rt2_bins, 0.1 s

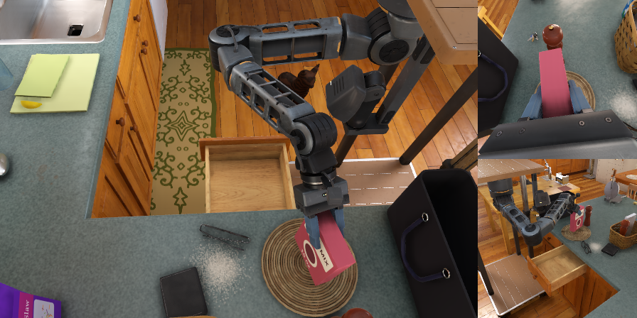R 530 472 1103, -17 67 -72, 97 26 1, 43. Camera 745 677 1765, -6 -52 -85, -100 6 3

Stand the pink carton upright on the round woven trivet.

0 127 128 122 129 129 130 163
